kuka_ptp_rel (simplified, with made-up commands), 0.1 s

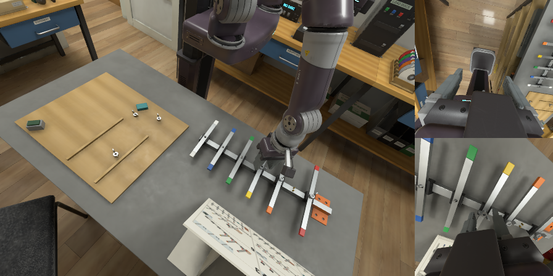R joints 34 33 37 85 1 25 -166, 389 -412 63, 1 0 -100, 76 65 1, 38. L joints -29 10 0 115 0 55 29, 350 25 321, 0 0 -100, 0 -100 0, 94. Torso joints 802. Base. Camera 323 -799 593, -20 54 -81, 82 55 16

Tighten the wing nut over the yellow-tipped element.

R: GRIP(0.4)
